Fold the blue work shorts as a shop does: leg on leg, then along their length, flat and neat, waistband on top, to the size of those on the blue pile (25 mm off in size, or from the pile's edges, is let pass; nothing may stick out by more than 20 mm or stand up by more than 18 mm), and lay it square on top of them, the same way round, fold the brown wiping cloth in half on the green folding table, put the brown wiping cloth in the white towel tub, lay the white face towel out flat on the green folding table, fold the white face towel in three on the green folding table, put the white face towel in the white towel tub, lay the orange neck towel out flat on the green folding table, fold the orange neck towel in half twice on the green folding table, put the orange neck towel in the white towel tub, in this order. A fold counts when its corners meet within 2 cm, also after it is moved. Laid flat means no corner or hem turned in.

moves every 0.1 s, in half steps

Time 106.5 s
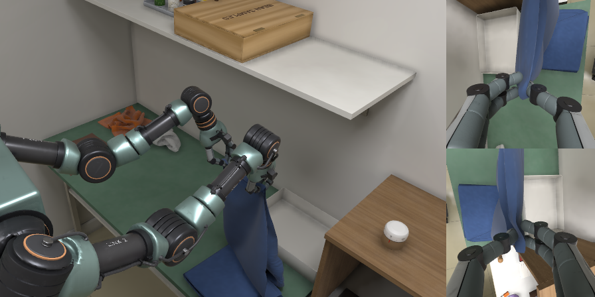C535 R534698487510592538571467562002t500489644i512508647m488509646e476670410 L510698516539592505429533438000t500509645i512495647m488492646e421669475

R484514482494500504500 L478514486496500506500
R484514480494500506500 L478514486496500506500
R484512482494500506500 L478514486496500506500
R482516480494500504500 L478516486496500506500
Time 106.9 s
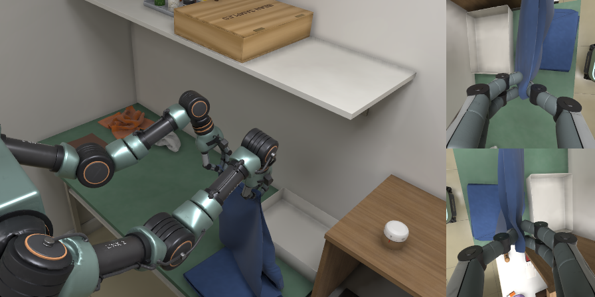C535 R532701485507594535572471563002t500489644i512508647m488509646e475672410 L506701513535593502428528437000t500509645i512495647m488492646e420672473

R482516480496500504500 L480516488496500506500
R484514482496500504500 L480516486496500506500
R484514482494500504500 L480514486496500504500
R484516482494500506500 L478516488496500504500
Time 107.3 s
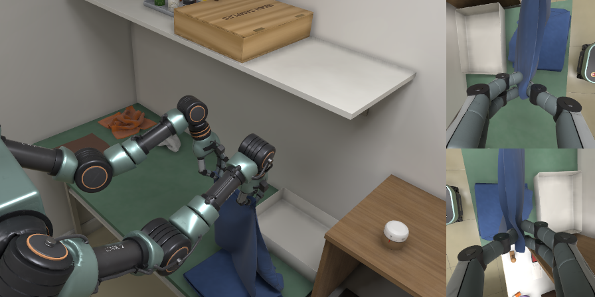C535 R528706481503595531573476564002t500489644i512508647m488509646e473676409 L503706510532595498427523436000t500509645i512495647m488492646e419675472

R484516482494500506500 L478516488496500506500
R484516482494500504500 L480516488496500506500
R484516482496500504500 L480514488498500506500
R484514482496500504500 L480516486496502506500
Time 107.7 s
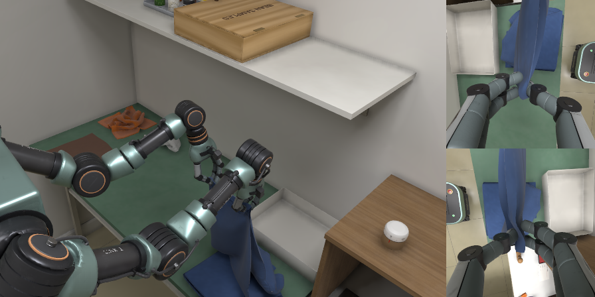C535 R524710479499596528574481564002t500489644i512508647m488509646e471678407 L499709507528596496426519435000t500509645i512495647m488492646e417678470

R484514482496500504500 L480516486496502506500
R486512484496500504500 L482512490498500504500
R490508488496500504500 L486508494498500502500
R494504490 L488506496498500502500
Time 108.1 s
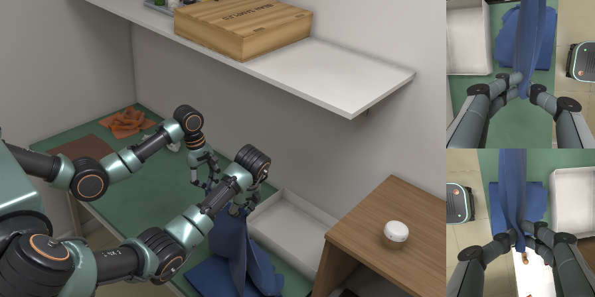C535 R522713476496596526575485565002t500489644i512508647m488509646e470680407 L497713505526596493425515435000t500509645i512495647m488492646e416680469

R496502492 L492502498
hold
hold
hold
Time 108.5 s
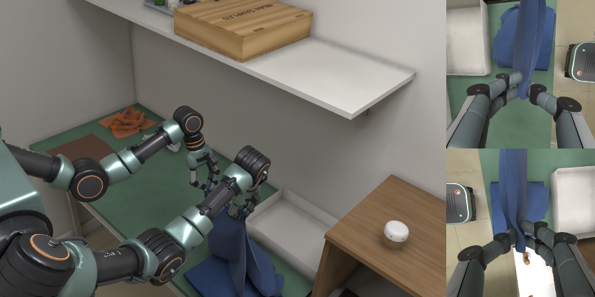C535 R521713476496597526575486565002t500489644i512508647m488508646e470681406 L496713504525596492425514435000t500509645i512495647m488492646e416680469

hold
hold
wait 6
R496498494498500500500 L492498498500500502500
R494500490 L488500496
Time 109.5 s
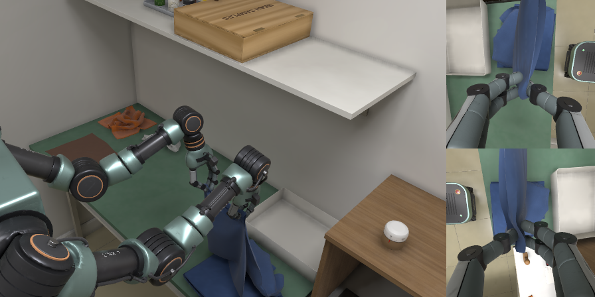C535 R521713476496597526575486565002t500489644i512508647m488508646e470681406 L496713504525597492425514435000t500509645i512495647m488492646e416680468

R490502486498500502500 L484502492498500502500
R486504484 L482504488
R482506480498500504500 L478506486496500502500
R480506478498500504500 L476508484
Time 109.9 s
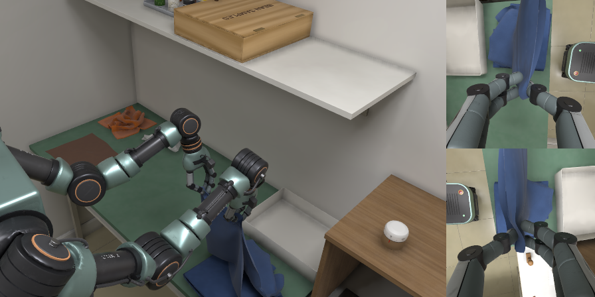C535 R518715473494597525575488565002t500489644i512508647m488508646e468683405 L493715502524597490425512434000t500509645i512495647m488492646e415683467

R482506480498500504500 L478508486496502502500
R486506484498500504500 L482506488496502502500
R488504486 L484504490
R492502488498500502500 L488502492498500502500
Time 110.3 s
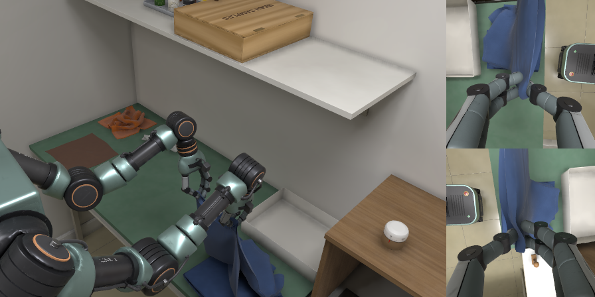C535 R515717470491597524575490565002t500489644i512508647m488508646e466686404 L490717499523597488425509435000t500509645i512495647m488492646e413686465

L492500496
hold
hold
hold
B499500500
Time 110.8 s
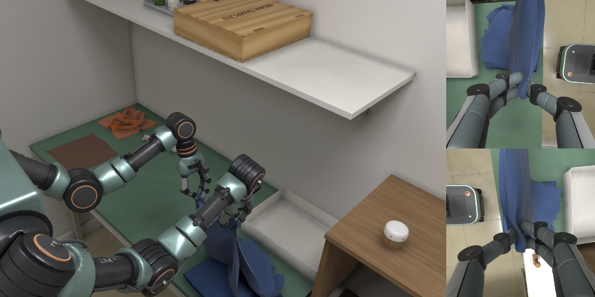C535 R515717470491597524575491565002t500489644i512508647m488508646e466686403 L490717499522597487425509435000t500509645i512495647m488493646e413686465

B491500500
B477499500
B465499500
B463500500
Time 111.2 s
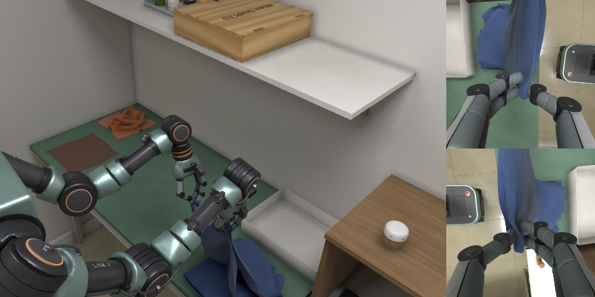C535 R510718466490597523575492565002t500489644i512508647m488508646e459687398 L485718494522597486425508435000t500509645i512495647m488493646e406686459

B471500499
B485500499
R512506508
hold
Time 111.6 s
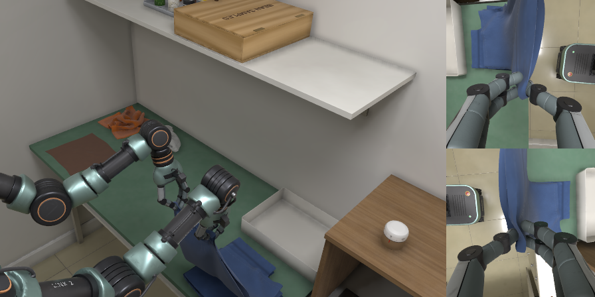C535 R500715457491597524575490565002t500489644i512508647m488508646e453686392 L475716486523596487425510435000t500509645i512495647m488493646e400685454

hold
hold
hold
hold
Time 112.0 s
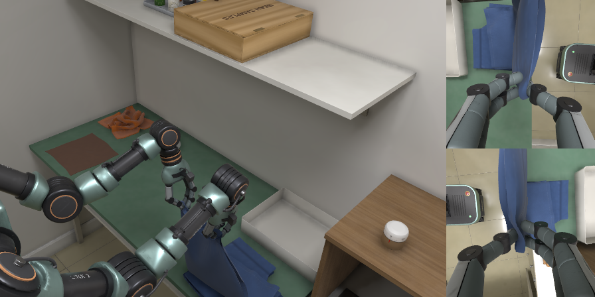C535 R504717460490597523575492565002t500489644i512508647m488508646e453687393 L479718489522597487425508435000t500509645i512495647m488493646e401686454

hold
hold
hold
R502502502 L502502502
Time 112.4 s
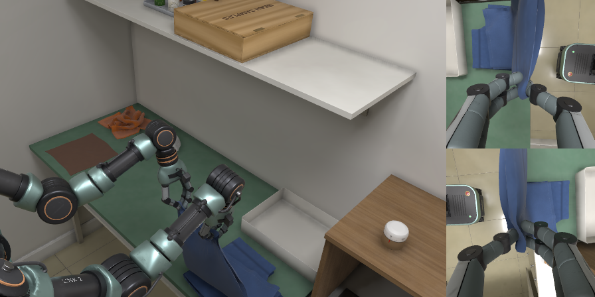C535 R502717459491597524575491565002t500489644i512508647m488508646e453686393 L477717488522597487425509435000t500509645i512495647m488493646e400686454

hold
hold
hold
hold
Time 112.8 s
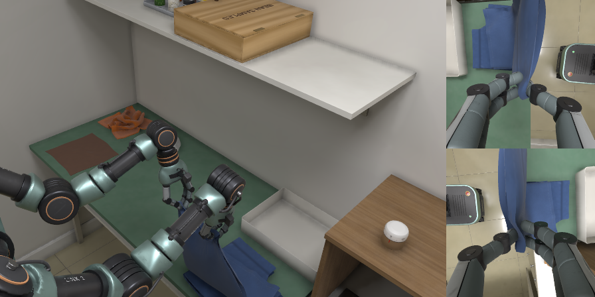C535 R502717459491597524575491565002t500489644i512508647m488508646e453687393 L477717488522597487425509435000t500509645i512495647m488492646e400686454

L498498500
hold
hold
hold
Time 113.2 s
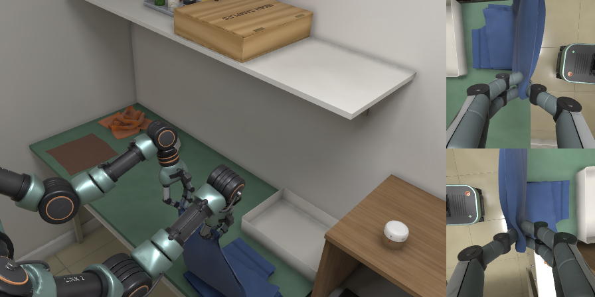C535 R502717459491597524575491565002t500489644i512508647m488508646e453687393 L478717488522597487425508435000t500509645i512495647m488492646e400686454

hold
hold
hold
hold
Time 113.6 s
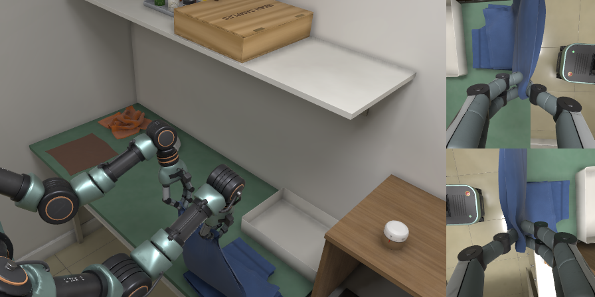C535 R502717459491597524575491565002t500489644i512508647m488508646e453687393 L477717488522597487425509435000t500509645i512495647m488492646e400686454

hold
B506500500
R498496498 B518500500
B530500500
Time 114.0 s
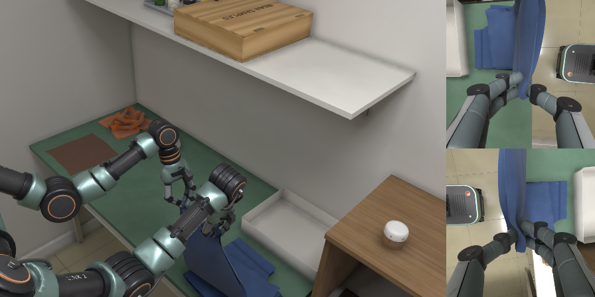C535 R504716460491597524575491565002t500489644i512508647m488508646e456686395 L479716489523597487425509435000t500509645i512495647m488492646e403686456

B535501500
B532501500
B521500500
hold
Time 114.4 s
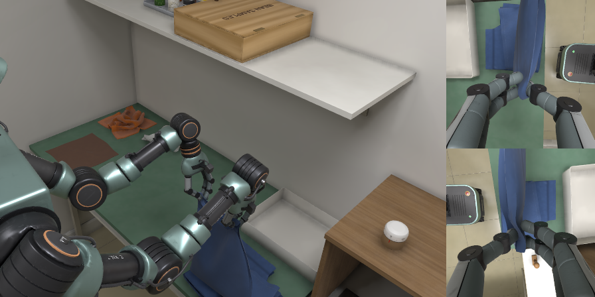C535 R518719472490597523575492565002t500489644i512508647m488508646e466686404 L493719501521597486425507435000t500509645i512495647m488492646e413686465

hold
hold
hold
hold
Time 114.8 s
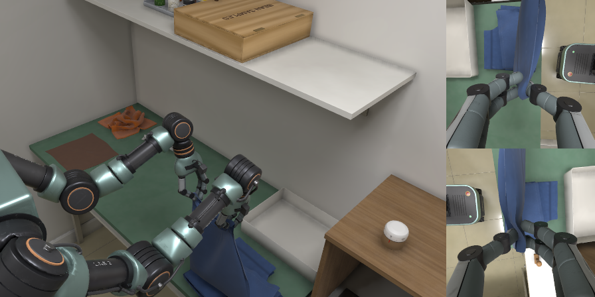C535 R513716468491597524575490565002t500489644i512508647m488508646e465687403 L488716497523597488425509435000t500509645i512495647m488492646e413686464

hold
hold
hold
hold
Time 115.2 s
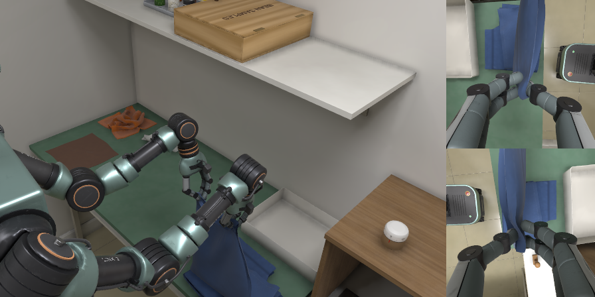C535 R516717470491597523575492565002t500489644i512508647m488508646e466686403 L491718499522597487425508435000t500509645i512495647m488492646e413686465

hold
R494496496 L494496496
R500498500
R504496502 L502496502
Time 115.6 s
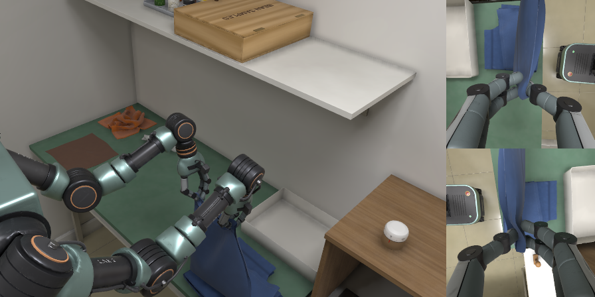C535 R515717470491597524575491565002t500489644i512508647m488508646e466686403 L490717498522597487425509435000t500509645i512495647m488492646e413686465

R502492500 L502490502
R500484498502500498500 L500482500502500498500
R500476498502500496500 L498476500504500498500
R500472498502500496500 L498472500504500498500
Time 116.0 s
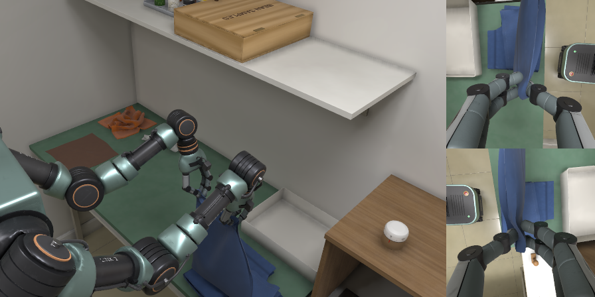C535 R516714470492597524575490565002t500489644i512508647m488508646e466686404 L491714499523597489425510435000t500509645i512495647m488492646e414685465

R504468500502500496500 L502470502504500496500
R506470502502500496500 L504472506504500496500
R508472504502500496500 L506472508504500496500
R508472504502500496500 L506472508504500498500
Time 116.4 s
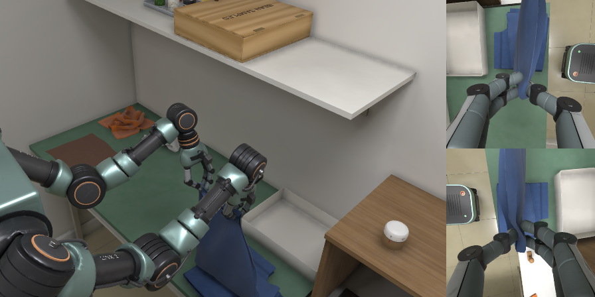C535 R518708472495596526575487565002t500490644i512508647m488508646e467684405 L493708500526596491425514435000t500509645i512495647m488492646e415683465

R508472502502500494500 L504472506504500498500
R508472502504500494500 L504472506504500496500
R508472504 L504472506504500496500
R510474504502500496500 L506474508506500496500
